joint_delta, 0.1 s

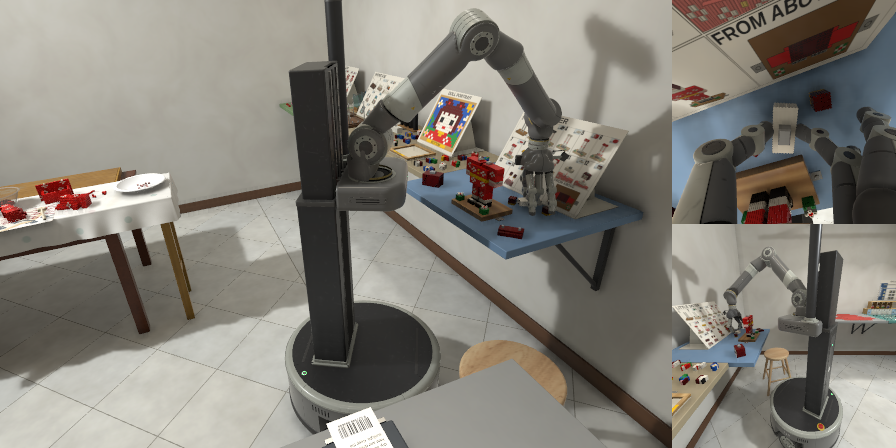R joints 8 39 34 104 -44 53 109, 574 173 821, 0 0 -100, 16 -99 0, 26, tips 0 -25 175, 30 102 173, 0 24 177, -30 101 174. Torso joints 685. Base. Camera 209 -1232 1427, -19 87 -45, 98 18 -7

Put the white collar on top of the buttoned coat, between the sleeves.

R512453511503528539488485t500513496i500493503m500481493r500497501 B500500500
